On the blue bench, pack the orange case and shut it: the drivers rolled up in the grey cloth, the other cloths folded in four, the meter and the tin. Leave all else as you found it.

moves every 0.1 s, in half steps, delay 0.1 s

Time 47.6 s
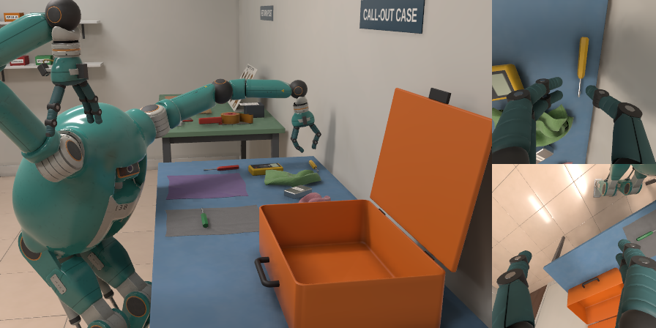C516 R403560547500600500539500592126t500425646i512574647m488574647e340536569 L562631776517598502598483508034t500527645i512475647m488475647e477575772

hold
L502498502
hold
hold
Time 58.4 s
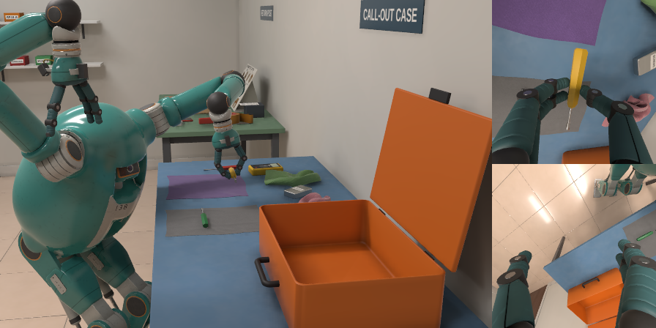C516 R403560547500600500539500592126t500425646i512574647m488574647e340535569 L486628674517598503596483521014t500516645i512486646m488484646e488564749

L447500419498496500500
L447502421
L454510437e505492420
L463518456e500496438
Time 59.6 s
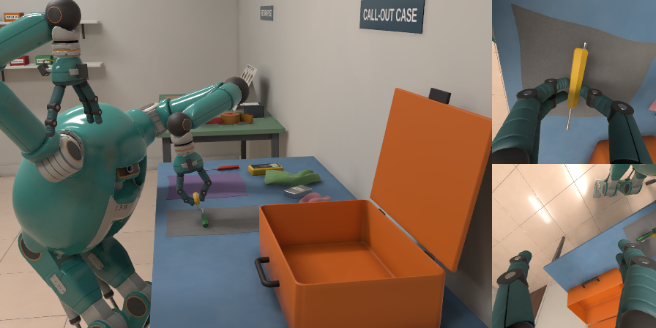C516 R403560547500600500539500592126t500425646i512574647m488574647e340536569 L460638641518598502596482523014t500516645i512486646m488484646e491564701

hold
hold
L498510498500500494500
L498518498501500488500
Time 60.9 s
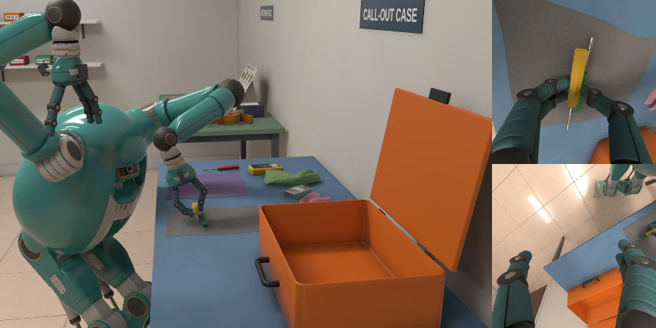C516 R403560547500600500539500592126t500425646i512574647m488574647e340536569 L460645640534594504592466522014t500516645i512486646m488484646e487564689

L500504500502500500500
L500508500
L500508500
L500506500
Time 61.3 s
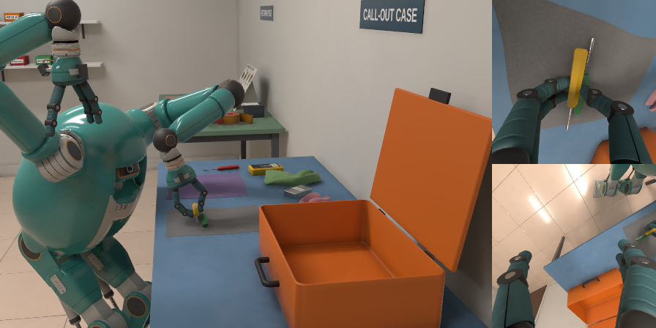C516 R403560547500600500539500592126t500425646i512574647m488574647e340536569 L460646640534594505592466522014t500516645i512486646m488484646e487565689

L500506500
L500506500
L500506498
L500506500
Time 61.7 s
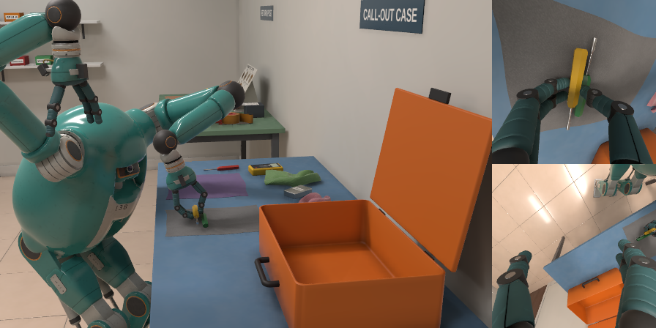C516 R403560547500600500539500592126t500425646i512574647m488574647e340536569 L460647640534594505592466522014t500516645i512486646m488484646e488566688

L500506500502500500500
L500504500
L500500500500500500500
hold
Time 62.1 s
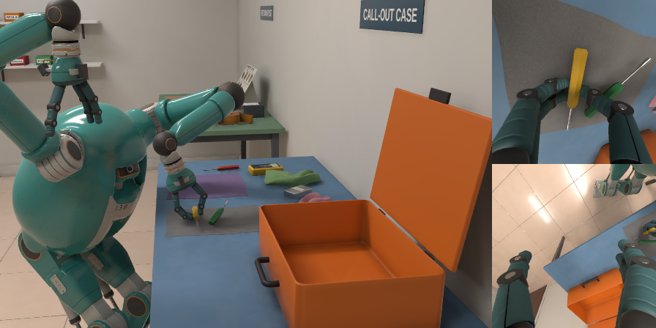C516 R403560547500600500539500592126t500425646i512574647m488574647e340536569 L459648640534594505592466521014t500516645i512486646m488484646e487566688

hold
hold
hold
hold
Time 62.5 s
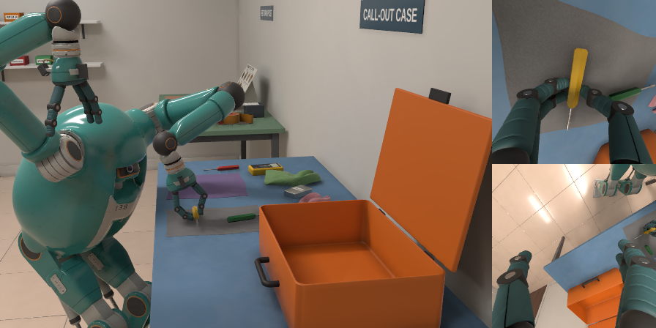C516 R403560547500600500539500592126t500425646i512574647m488574647e340536569 L459648640534594505592466522014t500516645i512486646m488484646e488566688

Lt500490496i500509496m500508497
Lt500496499i500504499m500503499
Lt500501500i500499500m500499500
Lt500502500i500498500m500498500
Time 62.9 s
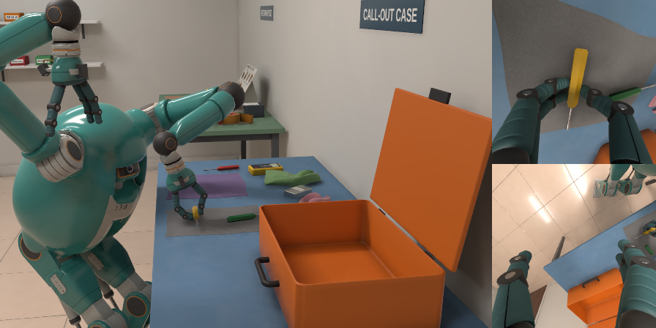C516 R403560547500600500539500592126t500425646i512574647m488574647e340536569 L459648640534594505592466522015t500517645i512486646m488484646e488566688

Lt500503500i500497500m500497500
Lt500503500i500496500m500496500
Lt500506500i500492500m500494500
Lm500496500
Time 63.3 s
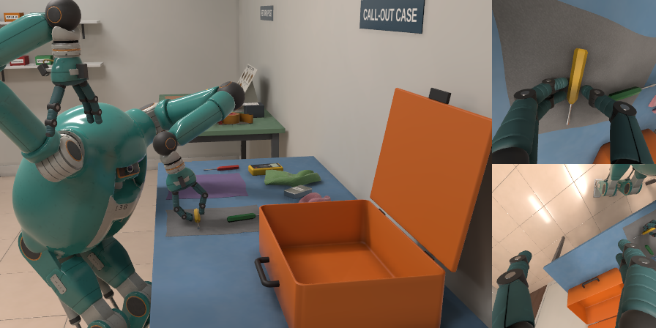C516 R403560547500600500539500592126t500425646i512574647m488574647e340536569 L460648640534594505592466522022t500520645i512482647m488480646e488566688

Lm500497500
hold
Lt500501500
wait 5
L496486502500502504500t500504500i500496500m500496500
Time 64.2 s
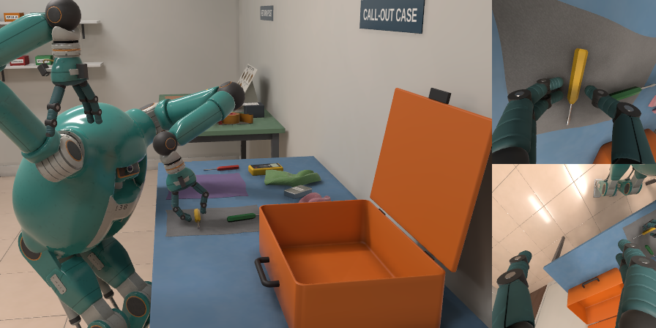C516 R403560547500600500539500592126t500425646i512574647m488574647e340536569 L460648640534594505592466522032t500525645i512476647m488476646e488566688

L494472502500502508500
L494468502499502512500
L494468504499502512500
L499466516497498510500
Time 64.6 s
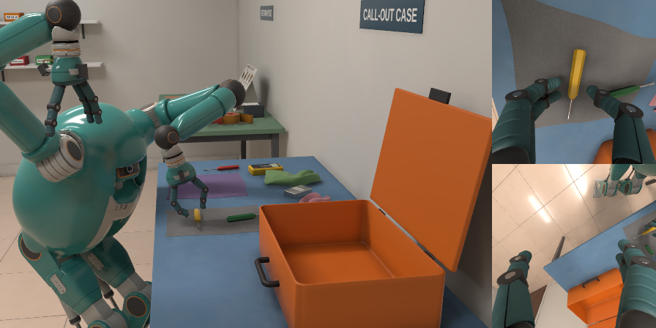C516 R403560547500600500539500592126t500425646i512574647m488574647e340536569 L458644640528596504594471521038t500529645i512473647m488473646e488564691

L506464530497494510500
L508464539497492510500
L510462539497492510500
L510462537497492510500
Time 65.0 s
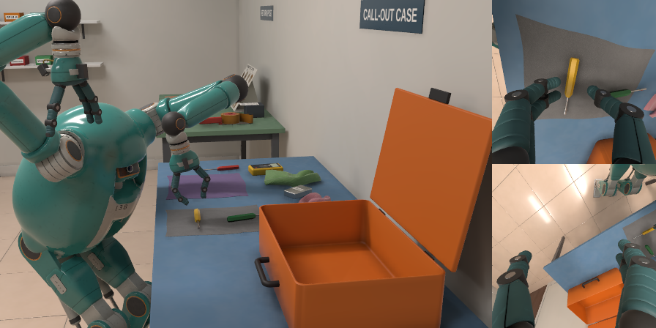C516 R403560547500600500539500592126t500425646i512574647m488574647e340536569 L459636646521598503595479524039t500529645i512472647m488472646e491562702

L508464535497492510500
L505478522500494506500
hold
hold
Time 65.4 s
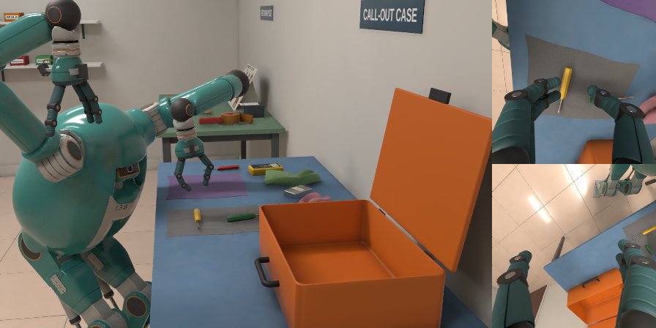C516 R403560547500600500539500592126t500425646i512574647m488574647e340536569 L460629653514599502594486530039t500529645i512472647m488472646e492559714

L500502498500500500500
L502502500500502500500
L512502497500516502500t500496499i500503499m500503499
L525504491502530502500t500498500i500502500m500502500
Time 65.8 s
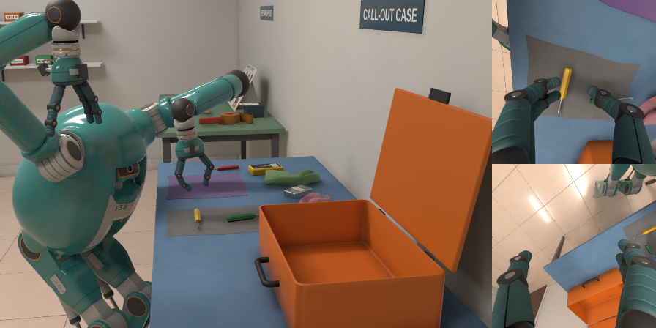C516 R403560547500600500539500592126t500425646i512574647m488574647e340536569 L460629652514599502595486529039t500529645i512472647m488472646e492560714

L531506490502534502500t500495499i500504499m500503499e505512512
L531506490502536504500t500501500i500499500m500499500
L529504490502536504500t500501500i500499500m500500501
L529504490502536502500i500499501m500499501
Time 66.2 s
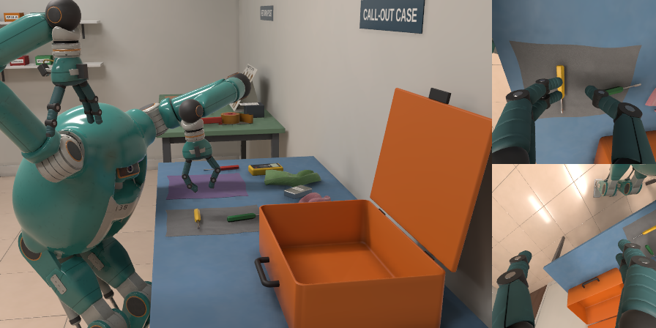C516 R403560547500600500539500592126t500425646i512574647m488574647e340536569 L466630650512599500599488505033t500525645i512475646m488475646e493563716

L531506490502536502500
L531506490502536502500
L529504492502536502500
L529504492502536502500
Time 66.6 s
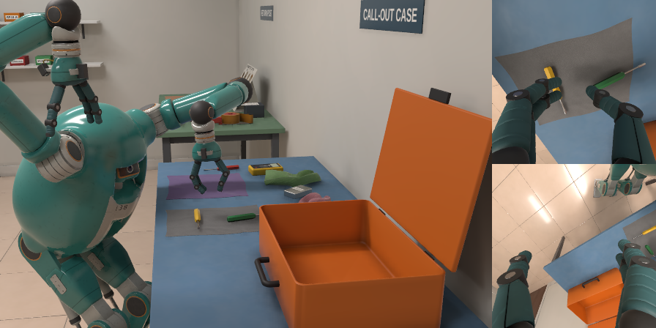C516 R403560547500600500539500592126t500425646i512574647m488574647e340536569 L473631648509600499597491478036t500527645i512474647m488474647e495567718

L531506490502536502500
L531506490502536502500
L529506490502536502500
L529506490502536502500e502508498
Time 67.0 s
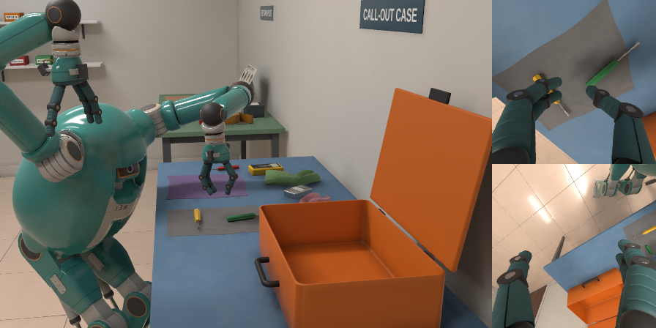C516 R403560547500600500539500592126t500425646i512574647m488574647e340536569 L479632646506600498587493452036t500527645i512474647m488474647e496570719

L531504490502536502500e500502496
L531504490502536502500e502508496
L529506490502536502500
L529506490502536502500
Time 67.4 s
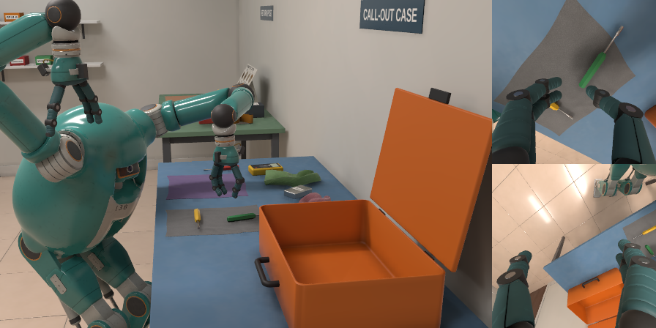C516 R403560547500600500539500592126t500425646i512574647m488574647e340536569 L486633644504600498571496430036t500527645i512474647m488474647e496572718

L529504490502536502500
L529504490502536502500
L529506490502536502500
L529506492502532502500
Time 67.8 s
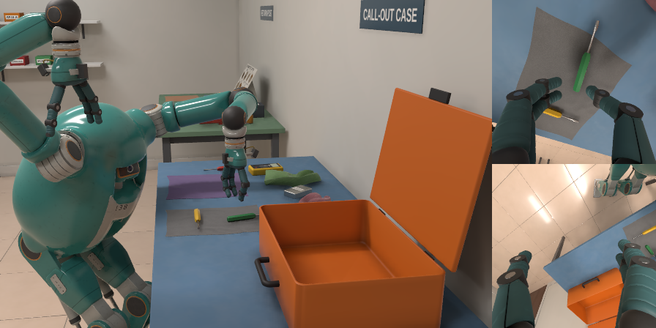C516 R403560547500600500539500592126t500425646i512574647m488574647e340536569 L492634641501600499549499413036t500527645i512474647m488474647e497575716

L516504495502520502500
hold
L500500500
hold
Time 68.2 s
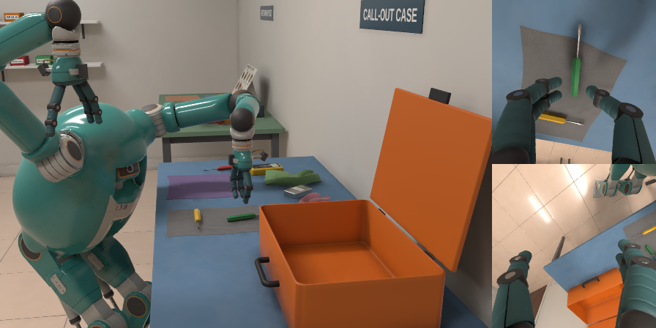C516 R403560547500600500539500592126t500425646i512574647m488574647e340536569 L496635640499600500535501406036t500527645i512474647m488474647e497577715

L500502500
L500516498500502498500
L500530498
L500536498500502500500
